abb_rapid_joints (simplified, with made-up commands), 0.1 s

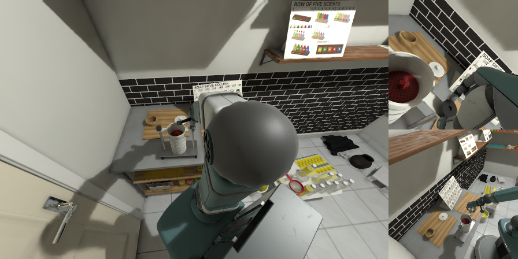R joints 32 -12 142 13 0, 388 -184 1064, 0 0 -100, 85 -52 0, 22, tips 15 21 125, 15 71 125, 6 45 69. Torso joints 649. Base. Head -39 49. Camera 0 123 1598, 51 -42 -75, -63 -77 0
MoveAbsJ [31.6,-11.8,142.0,12.8,0.0], v10, fine, tool0;
g_MoveTo 21.7;
Set_thumb [15.3,21.4,124.5];
Set_index [15.4,71.4,125.0];
Set_middle [6.3,44.8,69.2];
Set_torso [649.0];
Set_base [0.0,0.0,0.0];
Set_head [-39.4,48.7];

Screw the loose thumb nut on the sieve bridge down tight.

g_MoveTo 15.3;
Set_thumb [-2.6,27.4,124.5];
Set_index [31.9,65.2,125.0];
Set_middle [6.3,44.8,68.5];
